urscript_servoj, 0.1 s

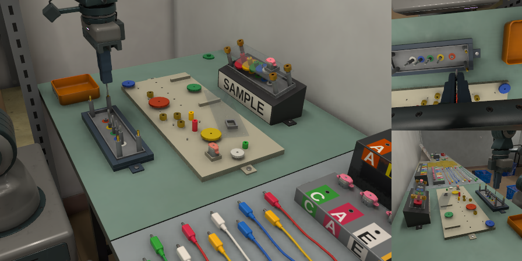R joints 3 -17 14 130 5 67 8, 318 65 932, 1 1 -100, 0 100 1, 2. Torso joints 333. Camera 112 -695 1275, 41 74 -53, 88 -48 1
servoj([0.0606, -0.2992, 0.2399, 2.2652, 0.0838, 1.1623, 0.1376])
rq_move(250)
set_torso([0.333])

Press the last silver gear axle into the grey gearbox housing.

servoj([0.0641, -0.3161, 0.2229, 2.3447, 0.0807, 1.1068, 0.1137])
rq_move(254)
